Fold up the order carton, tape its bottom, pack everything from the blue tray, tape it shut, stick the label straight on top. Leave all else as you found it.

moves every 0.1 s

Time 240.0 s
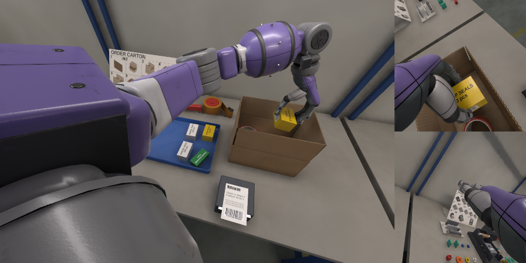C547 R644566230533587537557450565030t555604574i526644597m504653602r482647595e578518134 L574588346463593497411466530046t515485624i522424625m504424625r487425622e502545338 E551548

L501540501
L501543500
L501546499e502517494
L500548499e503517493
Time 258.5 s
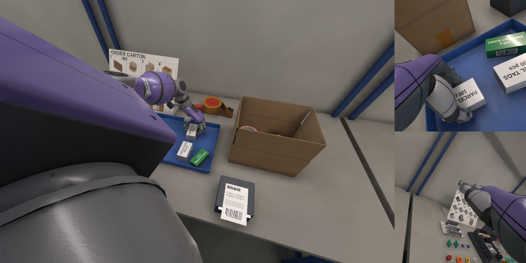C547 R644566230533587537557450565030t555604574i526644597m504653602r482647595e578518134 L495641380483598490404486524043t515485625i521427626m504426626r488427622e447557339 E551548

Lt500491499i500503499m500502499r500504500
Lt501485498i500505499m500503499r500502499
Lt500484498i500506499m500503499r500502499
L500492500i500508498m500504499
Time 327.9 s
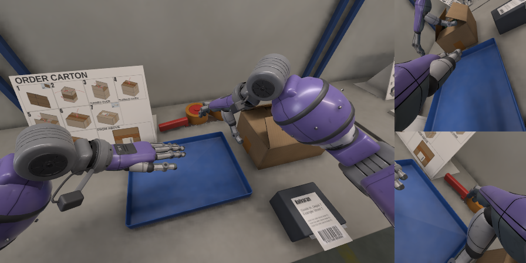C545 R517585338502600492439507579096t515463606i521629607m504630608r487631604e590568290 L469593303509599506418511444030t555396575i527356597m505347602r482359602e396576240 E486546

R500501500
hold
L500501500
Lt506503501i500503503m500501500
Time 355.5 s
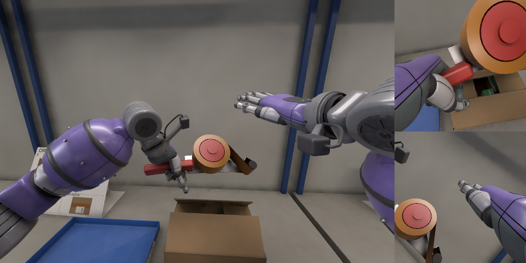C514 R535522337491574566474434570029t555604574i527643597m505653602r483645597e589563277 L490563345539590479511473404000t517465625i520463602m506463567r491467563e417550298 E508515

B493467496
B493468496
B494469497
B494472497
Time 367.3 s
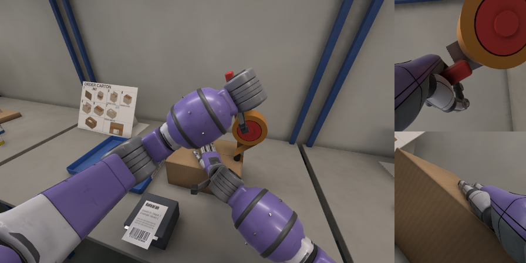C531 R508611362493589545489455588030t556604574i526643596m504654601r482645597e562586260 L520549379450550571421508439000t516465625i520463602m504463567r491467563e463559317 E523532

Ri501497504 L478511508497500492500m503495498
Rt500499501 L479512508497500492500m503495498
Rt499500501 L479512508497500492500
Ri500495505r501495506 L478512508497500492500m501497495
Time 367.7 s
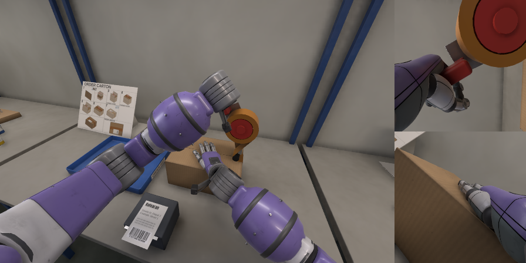C531 R508611362493589545489455588030t556604574i527644597m505654601r483645597e562586260 L511553381458560568423516438000t517465625i520462602m507462568r491467564e453564315 E523532

L478511508497500492500m499497494
Rt500499501m500495504 L484508506498500494500
Ri500495506 L493504503
Rt500500501i500496505
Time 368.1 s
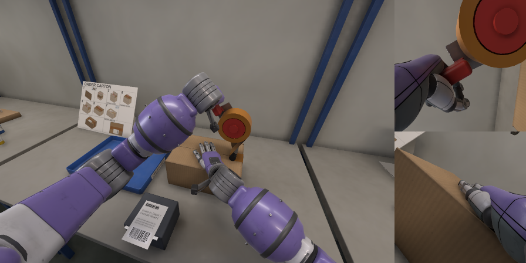C531 R508611362493589545489454588029t555604574i527643597m505653601r483645598e562586260 L506555383463565567424521438000t517465625i520463602m506463568r491467564e447567314 E523532

Rm500494506r501495505
hold
R503502500t500499501 L500501502500500501500
R502489501496501499500t500500501
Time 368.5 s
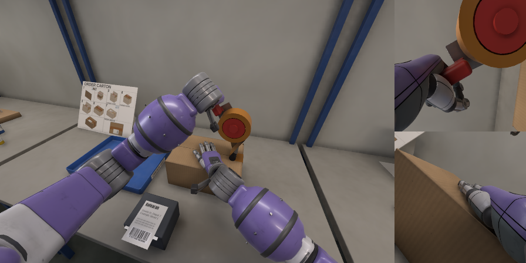C531 R509610361494590544489456589028t556603575i527642599m505652603r483643599e562585260 L506555383463565566424520438000t517465625i520463602m506463568r491467564e447567313 E523532

R504480495497498499500e512488506
R508478485498493499500i500499501m500498502r500499501 L500501500
R514484472498486499500t500501499i500503497m500503498r499503496
R518493462497480500500i500504496m500504497r499504496
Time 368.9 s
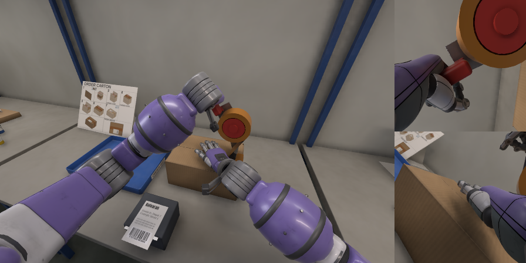C531 R512603353490591541476458587027t556604575i527641599m505650605r483642600e572582259 L506555383463565566424520438000t517465625i520463602m506463568r491467564e447567313 E523532

R520498457497478500500m500504496r499503497
R520500455498477500500t499500500i500501498
R516505463499481500500
R511513476499487500500
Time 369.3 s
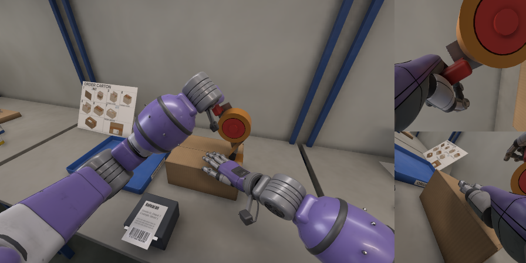C531 R519605336479592534451460577029t555604574i527643597m505653602r482644598e592575248 L506555383463565566424520438000t517465625i520463602m506463567r491467564e447567314 E523532

R506522488498493500500e511495492
R502528496e501503496
R501523500
R501514500499500500500m500499502r500499501
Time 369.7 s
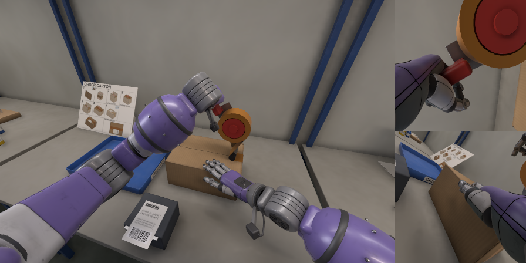C531 R520612334477591535448458575033t555604574i527646593m505657597r482648594e594576245 L506555383463565566424520438000t517465625i520463602m506463567r491467564e447567314 E523532

Ri500499502m500498502
Ri500496505m500497504
Ri500495506m500496506
R500507500m500496505 L494504503500499500500e492499500
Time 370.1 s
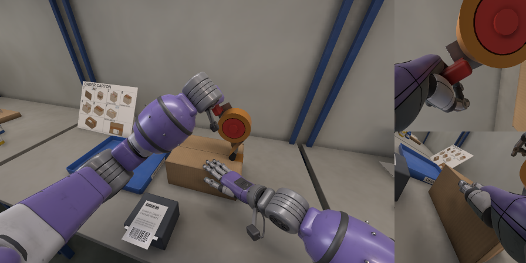C531 R520612334476590535448457574033t555604574i527647592m505657597r482648593e594576244 L506555383463565566424521438000t517465625i520463602m506463567r491467564e447567314 E523532

Rm500493508r501496506 L483508506500497498500
Rm500493508r501495506 L475510508500496497500
Ri500495506m500492509r501495506 L473510508500496497500
Ri500495506m500491509r501494506 L470511509500497497500
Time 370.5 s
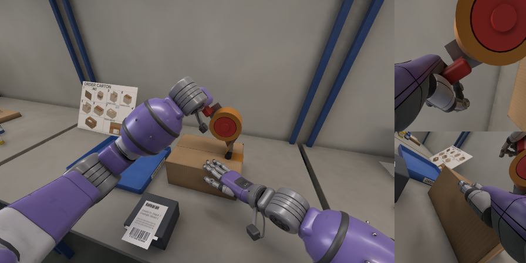C531 R520611334476590536449456574031t555604574i527645595m504655601r482646596e594576244 L496559385464568564429525434000t517465625i520462602m506462568r491467564e440569312 E523532

Ri500495506m500494506 L466512511500498496500
Ri500495506m500491509 L461512513499499495500m499497495
Ri500495506m500495504r501495505 L459512514499499495500
Ri500495506m500491508 L457511514499499496500m498497494
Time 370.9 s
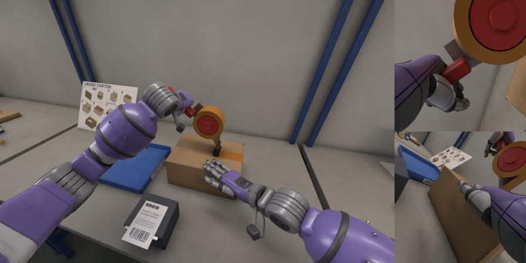C531 R520611334475590536449456574030t555604574i527644596m504654602r482645597e594576244 L480564390470573561434530432000t517465625i520463602m505462568r491467565e427571307 E523532

Rm500495503r501495505 L457511514499500497500m498498493
Rm500491507r501495506 L457510514499500497500
Rm500494504 L456510514499500497500m500498492
Rm500495503 L457509514500500498500e472491486
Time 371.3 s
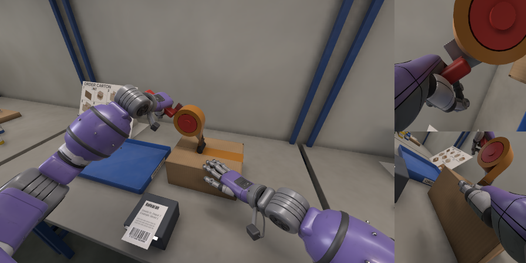C531 R520611334475590536449456574030t555604574i527645596m504654600r482645597e594576244 L462568395477577559436534431000t517465625i520463602m505463567r491467565e414569301 E523532

Rm500495504 L457509514500500498500e474489487
Ri500494506m500496504 L458509513499500498500
L457509514499500498500
Rm500496505 L460509513500500497500
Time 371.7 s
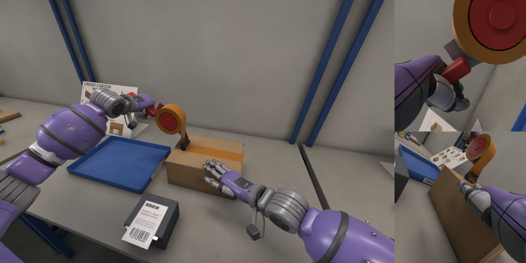C531 R520611334476590536448456574031t555604574i527645595m504654599r482646596e594576244 L444571401482580558439537430000t517465625i520463602m505463567r491467565e404565296 E523532

Ri500493507m500495506 L463509511499500497500
Rr501493507 L470509508499500496500
Ri501493508m500495506 L474510507498501493500
Rm500495507r501493508 L480513504497503490500
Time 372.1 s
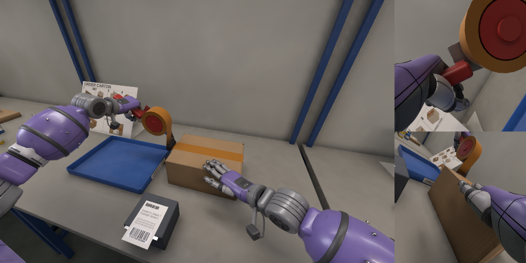C531 R520611334476590536449456574030t555604574i527644595m504654600r482645597e594576244 L432576404491583555442540430000t516465625i520463602m505463566r491467563e400562293 E523532

L486515501497503486500m501496497
Ri500492508 L490513499497503485500m501495498
Ri500492508m500494507r501494507 L493516500496502486500m502495498
Rr501493507 L494519502496501487500
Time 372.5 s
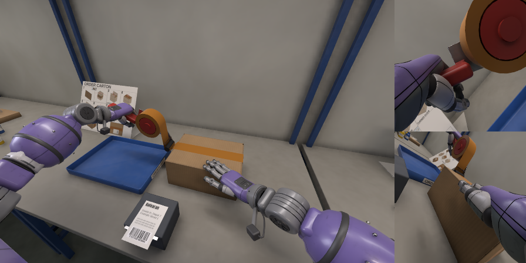C531 R520611334475590536449456574030t555604574i527644596m504654601r482645597e594577244 L429583404510585551448549430000t516465625i520463602m506462568r491467563e399564291 E523532

L495520502496500488500m501496496
Ri500493508m500494507r501493507 L497515501497500491500m500497494
hold
hold
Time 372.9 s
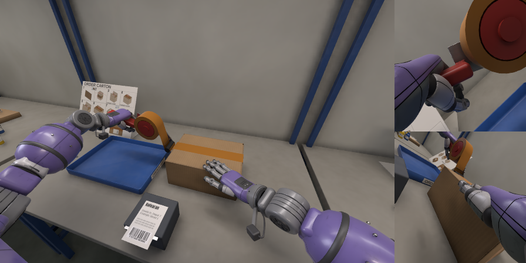C531 R520611334475590537449456574030t555604574i527644597m504654602r482645598e594577244 L428588404518585549452552429000t516465625i520463602m506462567r491467563e402568291 E523532

Rr501494506 L500499501
R501511499i500493507
Ri500492508
Ri500493507 L502502500498499498500
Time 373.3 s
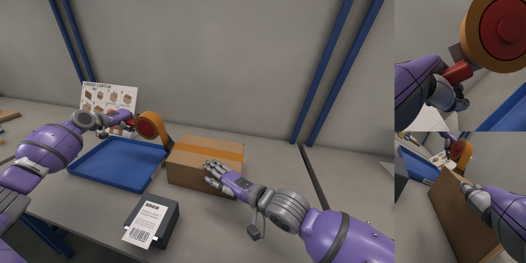C531 R520611334475590537449456574030t555604574i527644597m504654602r482645597e594577244 L428588404518585549453552429000t516465625i520463602m506462567r491467563e402568291 E523532

Ri500492508 L506505499496498497500
L508505498495497497500
L508503498496497497500
L508498498
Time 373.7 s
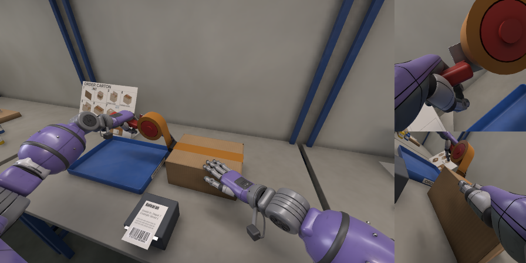C531 R520611334475590537449456574030t555604574i527644597m504654602r482645597e594577244 L430590403518587546457549425000t516465625i520463602m505462567r491467563e402568291 E523532

L510495498498500498500
L510494498m500496496
Lm500497495
Li499506494m501497495
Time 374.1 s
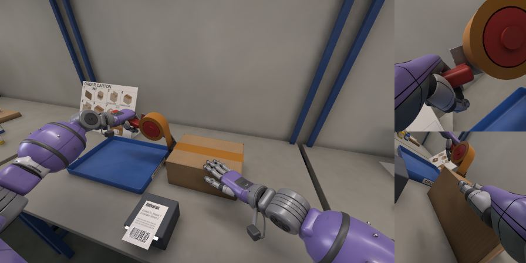C531 R520611334475590537449456574030t555604574i527644597m504654602r482645598e594577243 L432588402518587546456549425000t516466625i520463602m504463568r491467563e401567291 E523532

Li499505494m502498494
Lm504498493
Li499504494m504498492
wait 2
Rm500494506 L503497501
L501496501
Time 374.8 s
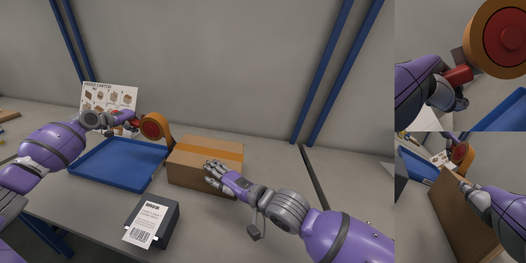C531 R520611334475590537449456574030t555604574i527644597m504654602r482645598e594577243 L432588403518587546455549425000t516464624i520462601m506464568r491467563e401567291 E523532

Rm500493506 L501504501
L502515500
L503522500
Rm500492508 L503519500499499499500e502506498
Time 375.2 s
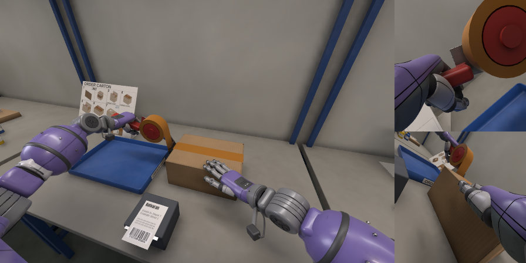C531 R520611334475590537449456574030t555604574i527643597m504653601r482645598e594577244 L432593403518587546456549425000t516463624i520462601m506464568r491467563e402569291 E523532

Rm501493507r501495506 L502504500501499505500e496497498
L501486500503499512500e491488499
Rm500493508 L500472500504499516500e490482500
Rr500495505 L501464500505500518500
